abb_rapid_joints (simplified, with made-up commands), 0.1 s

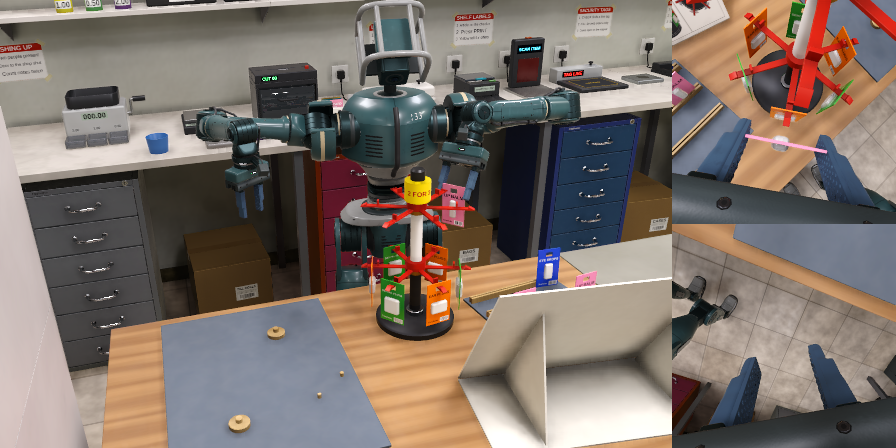R joints 142 79 -128 106 -77 100 161, 379 -422 248, -1 1 -100, 70 -72 -1, 46. L joints 113 46 -93 117 -86 68 -148, 456 89 290, 39 -34 -85, -67 -74 -1, 62. Torso joints 488. Base. Camera 1918 -321 907, -90 7 -42, 9 100 -3
T_ROB_R: MoveAbsJ [142.1,79.1,-128.3,106.2,-77.3,100.4,160.8], v10, fine, tool0;
T_ROB_R: g_MoveTo 46.3;
T_ROB_L: MoveAbsJ [112.8,45.8,-93.1,117.0,-86.3,67.8,-148.4], v10, fine, tool0;
T_ROB_L: g_MoveTo 61.7;
Set_torso [488.3];
Set_base [0.0,0.0,0.0];

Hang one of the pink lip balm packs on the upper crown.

T_ROB_L: MoveAbsJ [112.8,45.5,-92.4,116.8,-85.1,67.8,-150.1], v80, fine, tool0;
T_ROB_L: g_MoveTo 59.9;
